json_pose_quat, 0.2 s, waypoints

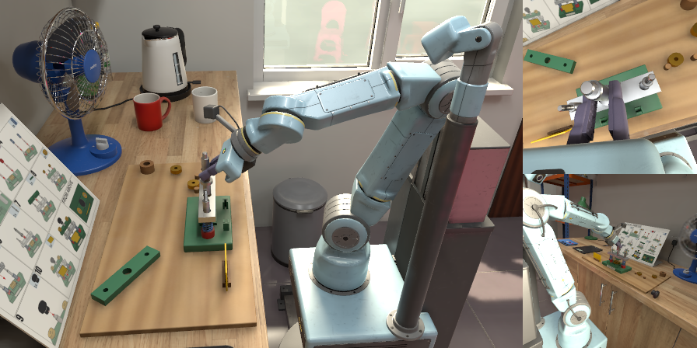R 396 84 154, 77 -13 -63, -17 -99 0, 15. Base. Camera 358 889 664, -8 -84 -54, -100 8 1
{"arm": {"position": [0.396, 0.084, 0.154], "rotation": [0.036, 0.899, -0.075, 0.430], "gripper": 0.015}, "base": [0.000, 0.000, 0.000]}

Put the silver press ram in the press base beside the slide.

{"arm": {"position": [0.396, 0.084, 0.153], "gripper": 0.000}}
